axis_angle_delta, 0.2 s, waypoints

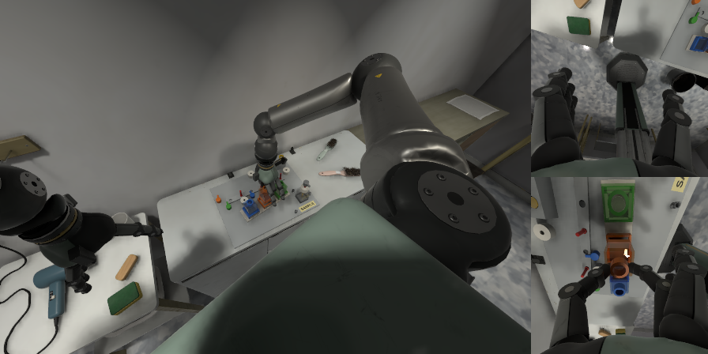R 449 -324 143, -1 0 -100, -100 -1 1, 22, tips 0 -21 145, 23 80 145, 0 19 146, -23 80 145. L 391 124 381, 0 0 -100, 0 -100 0, 126, tips 0 76 145, 23 -74 147, 0 -74 147, -23 -74 147. Base. Head -39 53. Camera 113 -48 800, 46 -38 -80, -63 -78 0

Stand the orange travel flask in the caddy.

right position: -0.1 -0.1 -0.3; rotation: 0.05 0.06 1.00 1.1; gripper: 0.8; thumb: 0.0 1.1 -0.4; index: 0.0 0.0 0.0; middle: 0.0 -1.6 -0.6; ring: 0.0 0.0 0.0
left position: 0.0 0.0 0.0; rotation: -0.84 0.54 0.07 0.1
base: 0.0 0.0 0.0
